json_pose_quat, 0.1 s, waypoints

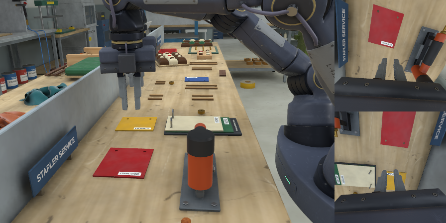R 587 -19 182, 0 0 -100, 98 20 0, 15. L 562 168 181, 0 0 -100, -99 -16 0, 16. Base. Camera 415 790 388, 10 -94 -34, -99 -10 -2
{"right": {"position": [0.587, -0.019, 0.182], "rotation": [0.000, 0.633, 0.774, 0.003], "gripper": 0.015}, "left": {"position": [0.562, 0.168, 0.181], "rotation": [0.001, 0.761, -0.648, 0.000], "gripper": 0.016}, "base": [0.000, 0.000, 0.000]}

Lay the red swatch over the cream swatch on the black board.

{"right": {"position": [0.585, 0.001, 0.112], "rotation": [0.000, 0.682, 0.731, 0.001]}, "left": {"position": [0.580, 0.180, 0.111], "rotation": [0.002, 0.724, -0.689, -0.002]}}
